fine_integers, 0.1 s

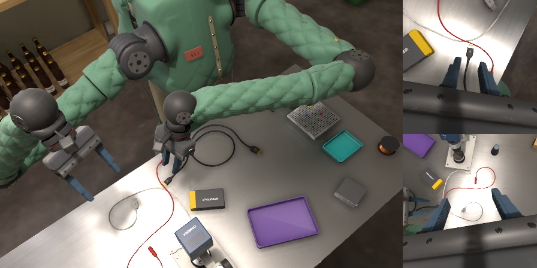R 504 -537 255, 57 13 -81, 35 -93 10, 76. L 468 -361 70, 7 -37 -92, -98 -19 0, 32. Camera 936 -505 931, -48 27 -83, 59 80 -9
50352,-53684,25510,-29147,-5805,-9654,7600,46776,-36091,6954,22030,-18244,4383,3174

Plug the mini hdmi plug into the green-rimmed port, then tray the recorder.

50349,-53677,25513,-29144,-5813,-9661,7600,46884,-36708,5527,22027,-18244,4380,3174
